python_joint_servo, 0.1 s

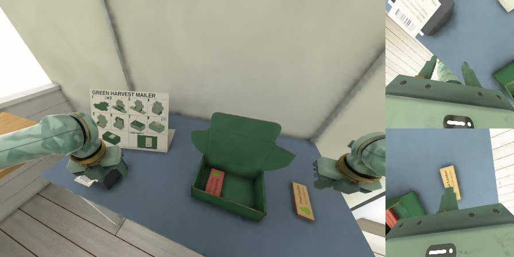R joints 70 90 -67 129 102 -94 95, 397 -415 116, 20 -9 -98, -44 -90 0, 0. L joints 86 62 -73 133 119 -118 123, 412 256 147, 13 4 -99, 25 -97 0, 60. Torso joints 259. Base. Head 0 39. Camera 185 0 525, 78 0 -63, 0 -100 0
right.servo_j([1.224, 1.579, -1.173, 2.253, 1.774, -1.632, 1.654])
right.gripper.move(0.000)
left.servo_j([1.495, 1.088, -1.280, 2.313, 2.075, -2.066, 2.142])
left.gripper.move(0.060)
torso.move(0.259)
base.move(0.000, 0.000, 0.000)
head.move(0.000, 0.680)

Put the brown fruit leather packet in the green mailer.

right.servo_j([1.147, 1.533, -1.226, 2.179, 1.714, -1.535, 1.560])
right.gripper.move(0.035)
left.servo_j([1.495, 1.089, -1.280, 2.314, 2.075, -2.065, 2.141])
head.move(0.002, 0.680)
